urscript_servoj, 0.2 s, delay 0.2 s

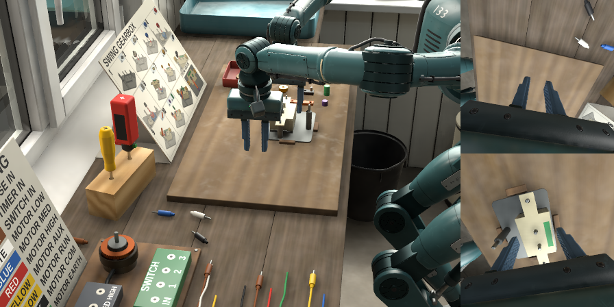R joints 89 12 -95 84 90 -85 -17, 468 7 75, 0 0 -100, 100 -1 0, 69. L joints 118 50 -124 92 -72 79 124, 494 304 142, -1 0 -100, 100 -1 -1, 27. Torso joints 291. Base. Camera 288 1635 973, 16 -83 -54, -98 -18 -2
servoj([1.5569, 0.2028, -1.6581, 1.4630, 1.5662, -1.4761, -0.3035]) # right
rq_move(94) # right
servoj([2.0573, 0.8759, -2.1610, 1.6059, -1.2644, 1.3731, 2.1676]) # left
rq_move(193) # left
set_torso([0.291])
set_base([0.000, 0.000, 0.0000])

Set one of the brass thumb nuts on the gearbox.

servoj([1.6113, 0.2554, -1.6186, 1.4907, 1.6120, -1.5316, -0.5763]) # right
rq_move(166) # right
servoj([2.0580, 0.8756, -2.1607, 1.6057, -1.2640, 1.3739, 2.1677]) # left
